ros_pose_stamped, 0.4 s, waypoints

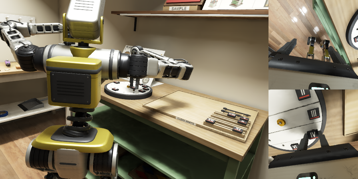R 368 -221 72, 0 0 -100, -68 -73 0, 35. L 360 162 171, 0 0 -100, 0 -100 0, 110. Base. Camera -744 -204 388, 96 -2 -29, 1 -100 8
right_pose: {position: {x: 0.3685, y: -0.2212, z: 0.0722}, orientation: {x: -0.931, y: 0.366, z: 0.000, w: 0.000}}
right_gripper: {position: 0.0348}
left_pose: {position: {x: 0.3599, y: 0.1624, z: 0.1712}, orientation: {x: 1.000, y: 0.001, z: 0.000, w: 0.000}}
left_gripper: {position: 0.1100}
base: {forward: 0.0000, left: 0.0000, turn_left: 0.000}

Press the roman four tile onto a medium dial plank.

right_pose: {position: {x: 0.3685, y: -0.2218, z: 0.0603}, orientation: {x: -0.931, y: 0.366, z: -0.001, w: 0.000}}
right_gripper: {position: 0.0248}
left_pose: {position: {x: 0.3603, y: 0.1619, z: 0.1717}, orientation: {x: 1.000, y: 0.001, z: 0.000, w: 0.000}}
